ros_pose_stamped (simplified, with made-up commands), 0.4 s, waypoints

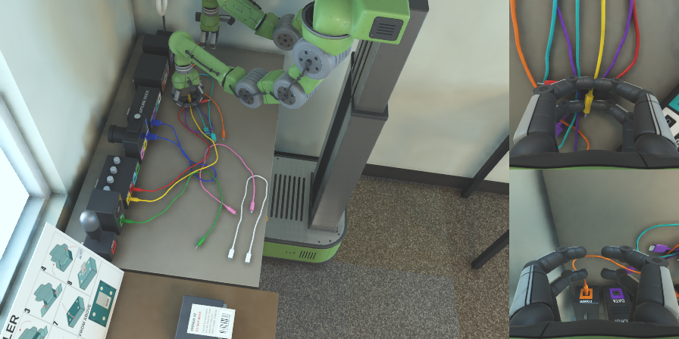R 442 -269 75, 1 0 -100, 0 100 0, 18, tips 19 -17 131, 18 17 130, -18 17 131, -18 -18 130. L 479 -21 2, -9 15 -98, 87 48 -1, 0, tips 18 6 130, 18 -6 130, -18 -20 127, -18 1 129. Base. Camera 207 1142 1337, 0 -57 -82, -99 -11 8
right_pose: {position: {x: 0.4425, y: -0.2692, z: 0.0746}, orientation: {x: -0.002, y: 1.000, z: 0.002, w: 0.003}}
right_gripper: {position: 0.0184}
right_thumb: {thumb_x: 0.0187, thumb_y: -0.0169, thumb_z: 0.1308}
right_index: {index_x: 0.0184, index_y: 0.0174, index_z: 0.1305}
right_middle: {middle_x: -0.0184, middle_y: 0.0170, middle_z: 0.1306}
right_ring: {ring_x: -0.0184, ring_y: -0.0176, ring_z: 0.1305}
left_pose: {position: {x: 0.4789, y: -0.0211, z: 0.0018}, orientation: {x: -0.506, y: -0.858, z: -0.041, w: 0.078}}
left_gripper: {position: 0.0000}
left_thumb: {thumb_x: 0.0175, thumb_y: 0.0056, thumb_z: 0.1299}
left_index: {index_x: 0.0184, index_y: -0.0060, index_z: 0.1300}
left_middle: {middle_x: -0.0184, middle_y: -0.0196, middle_z: 0.1269}
left_ring: {ring_x: -0.0184, ring_y: 0.0015, ring_z: 0.1288}
base: {forward: 0.0000, left: 0.0000, turn_left: 0.000}

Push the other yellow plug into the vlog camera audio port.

right_pose: {position: {x: 0.4430, y: -0.2689, z: 0.0745}, orientation: {x: -0.002, y: 1.000, z: 0.001, w: 0.003}}
right_gripper: {position: 0.0181}
right_thumb: {thumb_x: 0.0187, thumb_y: -0.0175, thumb_z: 0.1307}
right_index: {index_x: 0.0184, index_y: 0.0179, index_z: 0.1305}
right_middle: {middle_x: -0.0184, middle_y: 0.0170, middle_z: 0.1302}
right_ring: {ring_x: -0.0184, ring_y: -0.0182, ring_z: 0.1309}
left_pose: {position: {x: 0.4782, y: -0.0180, z: 0.0127}, orientation: {x: -0.506, y: -0.858, z: -0.046, w: 0.081}}
left_thumb: {thumb_x: 0.0180, thumb_y: -0.0149, thumb_z: 0.1114}
left_index: {index_x: 0.0184, index_y: 0.0260, index_z: 0.1012}
left_middle: {middle_x: -0.0184, middle_y: 0.0098, middle_z: 0.1086}
left_ring: {ring_x: -0.0184, ring_y: -0.0272, ring_z: 0.1010}
base: {forward: 0.0002, left: 0.0000, turn_left: 0.000}
